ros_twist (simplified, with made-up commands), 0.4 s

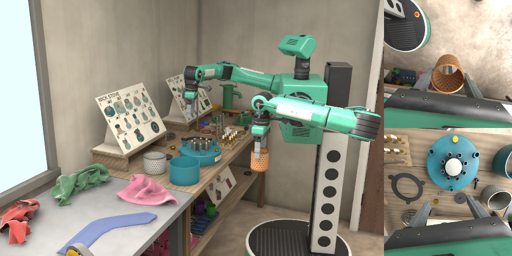R 597 56 1019, 5 -1 -100, 3 100 -1, 84. L 238 504 993, -1 0 -100, 26 97 0, 68. Base. Camera 255 2037 1570, 16 -94 -30, -99 -17 0

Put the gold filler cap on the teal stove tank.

right_twist: {linear: {x: 0.099, y: -0.086, z: -0.212}, angular: {x: -0.03, y: -0.21, z: -0.12}}
right_gripper: {position: 0.062}
left_twist: {linear: {x: 0.000, y: 0.000, z: 0.000}, angular: {x: 0.00, y: 0.00, z: 0.00}}
left_gripper: {position: 0.058}
cmd_vel: {linear: {x: 0.000, y: 0.000}, angular: {z: 0.000}}
